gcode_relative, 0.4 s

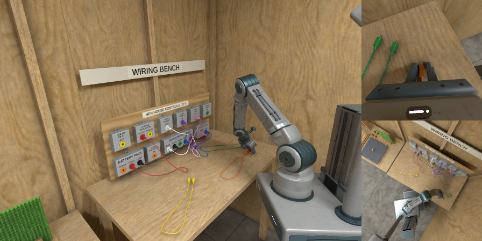R 95 -499 16, -48 -32 -82, -55 84 -1, 23. Base. Camera 445 765 658, 9 -95 -31, -100 -8 -5

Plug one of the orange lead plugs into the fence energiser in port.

G91 G1 X9.3 Y6.0 Z0.2
